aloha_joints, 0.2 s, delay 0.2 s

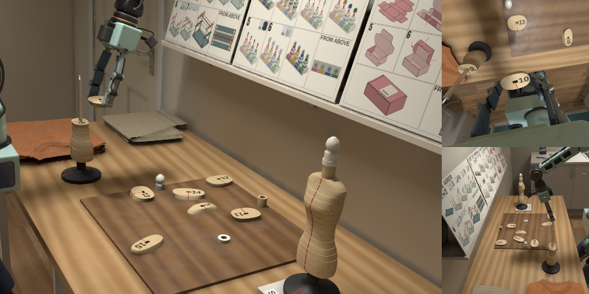R joints -47 14 -39 112 9 76 -2, 339 84 283, -33 -4 -94, 11 -99 1, 70. Torso joints 393. Base. Camera -115 -1189 634, 51 79 -33, 85 -52 7
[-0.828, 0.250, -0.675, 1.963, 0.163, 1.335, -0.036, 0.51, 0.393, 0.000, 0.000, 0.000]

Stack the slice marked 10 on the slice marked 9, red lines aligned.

[-0.952, 0.254, -0.624, 1.760, 0.245, 1.519, 0.223, 0.47, 0.393, 0.000, 0.000, 0.000]
